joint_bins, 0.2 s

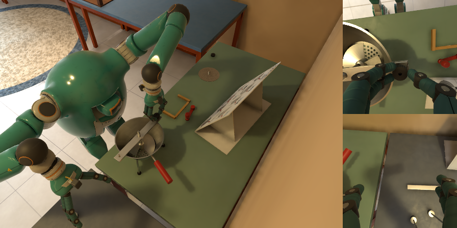R joints 74 94 -17 113 95 -91 121, 497 -335 248, 51 11 -85, 21 -98 0, 126, tips 0 -75 146, 12 74 147, -12 74 147. L joints 150 60 -104 117 -54 74 159, 381 80 173, 0 0 -100, 11 99 0, 20, tips 0 22 145, 12 -15 147, -12 -17 147. Torso joints 426. Base. Camera 850 -354 967, -41 47 -78, 77 64 -2

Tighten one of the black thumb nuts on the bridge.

128 128 128 128 128 128 128 255 128 128 128 128 128 128 128 128 128 128 128 129 128 128 128 125 6 128 123 126 128 132 126 128 132 126 128 128 128 128
